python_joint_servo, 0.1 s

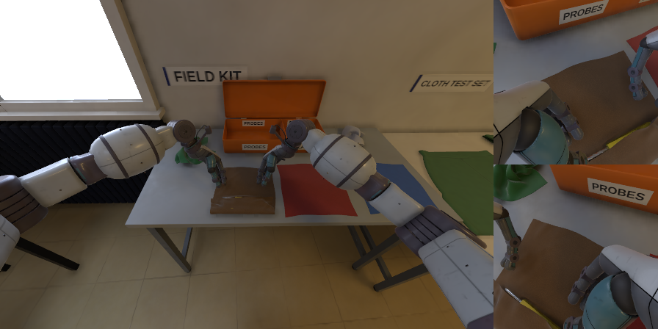R joints 70 34 -49 91 77 -88 47, 668 -67 876, -66 37 -65, 74 21 -64, 20, tips 21 38 153, 30 78 155, 6 78 154. L joints 84 44 -73 91 92 -74 45, 663 111 876, -68 -36 -64, -73 22 65, 20, tips 21 -38 154, 30 -78 155, 6 -78 154. Torso joints 481. Base. Head 0 45. Camera 196 0 1447, 71 0 -71, 0 -100 0
right.servo_j([1.214, 0.588, -0.863, 1.584, 1.338, -1.540, 0.823])
right.gripper.move(0.020)
right.move_thumb(0.021, 0.038, 0.153)
right.move_index(0.030, 0.078, 0.155)
right.move_middle(0.006, 0.078, 0.154)
left.servo_j([1.473, 0.768, -1.275, 1.589, 1.612, -1.298, 0.786])
left.gripper.move(0.020)
left.move_thumb(0.021, -0.038, 0.154)
left.move_index(0.030, -0.078, 0.155)
left.move_middle(0.006, -0.078, 0.154)
torso.move(0.481)
base.move(0.000, 0.000, 0.000)
head.move(0.001, 0.786)

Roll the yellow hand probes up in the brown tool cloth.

right.servo_j([1.210, 0.604, -0.855, 1.625, 1.302, -1.506, 0.822])
right.move_thumb(0.022, 0.037, 0.153)
right.move_middle(0.006, 0.079, 0.154)
left.servo_j([1.476, 0.787, -1.267, 1.627, 1.569, -1.260, 0.791])
left.move_index(0.030, -0.077, 0.155)
